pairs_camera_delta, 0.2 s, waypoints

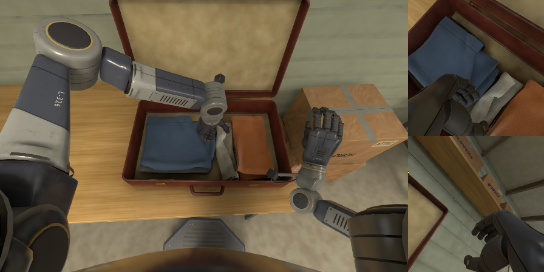R 321 -52 560, 26 -74 63, 4 -64 -77, 39, tips 15 20 125, 21 74 126, 4 74 126, -13 75 121, -28 77 109. L 58 -18 704, 58 41 70, 78 -4 -62, 44, tips 15 -17 124, 21 -77 125, 4 -77 125, -13 -77 121, -28 -79 109. Base. Head 1 60. Camera 1560, 0 -50 -87

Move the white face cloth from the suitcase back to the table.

R: position x=+0 y=+0 z=+0 grip=+1 thumb thumb_x=+0 thumb_y=+0 thumb_z=+0 index index_x=+0 index_y=+0 index_z=+0 middle middle_x=+0 middle_y=+0 middle_z=+0 ring ring_x=+0 ring_y=+0 ring_z=+0 little little_x=+0 little_y=+0 little_z=+0 | L: position x=+6 y=+13 z=+0 rotation rx=+0.0 ry=-2.5 rz=+1.4 grip=-2 thumb thumb_x=+0 thumb_y=-1 thumb_z=+0 index index_x=+0 index_y=+1 index_z=+0 middle middle_x=+0 middle_y=+1 middle_z=+0 ring ring_x=+0 ring_y=+2 ring_z=+0 little little_x=+0 little_y=+1 little_z=+0 | base forward=+0 left=+0 turn_left=+0.0 | head pan=+0.1 tilt=-0.1
